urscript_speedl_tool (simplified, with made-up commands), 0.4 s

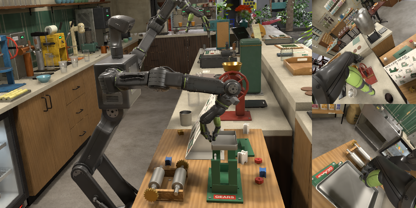R 191 557 1326, 7 100 -3, -100 7 -7, 0, tips 16 41 123, 20 54 125, 3 51 125, -12 48 122, -28 51 109. L 222 175 2002, 0 100 0, -98 0 18, 96, tips 15 12 123, 21 -106 124, 4 -106 125, -13 -107 122, -28 -104 102. Base. Camera 767, -2 28 96, 100 7 0

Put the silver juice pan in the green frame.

right: speedl(in_tool([-0.003, 0.004, 0.025, 0.03, -0.02, 0.02]), a=5)
right: rq_move(255)
right: set_thumb([0.000, 0.000, 0.000])
right: set_index([0.000, 0.000, 0.000])
right: set_middle([0.000, 0.000, 0.000])
right: set_ring([0.000, 0.000, 0.000])
right: set_little([0.000, 0.000, 0.000])
left: speedl(in_tool([0.000, 0.000, 0.000, 0.00, 0.00, 0.00]), a=5)
left: rq_move(0)
left: set_thumb([0.000, 0.000, 0.000])
left: set_index([0.000, 0.000, 0.000])
left: set_middle([0.000, 0.000, 0.000])
left: set_ring([0.000, 0.000, 0.000])
left: set_little([0.000, 0.000, 0.000])
set_base([0.000, 0.000, 0.000])
